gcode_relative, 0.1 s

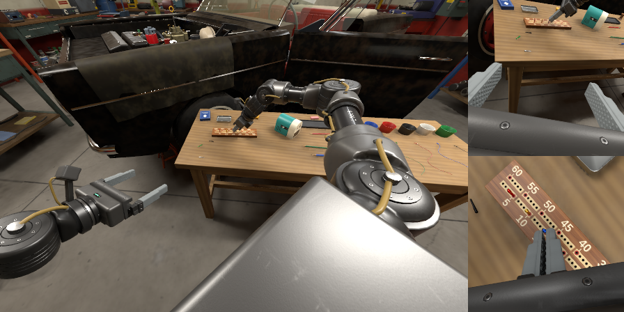R 635 -490 45, 52 15 -84, 32 -95 3, 3. L 443 -17 209, 37 -83 -41, -91 -42 4, 110. Camera 112 -51 560, 53 -43 -73, -64 -77 0

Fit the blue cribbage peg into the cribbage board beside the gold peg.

T1 G91 G1 X-0.2 Y-0.2 Z-1.8 A0.0 B0.0 C0.0 S0.0
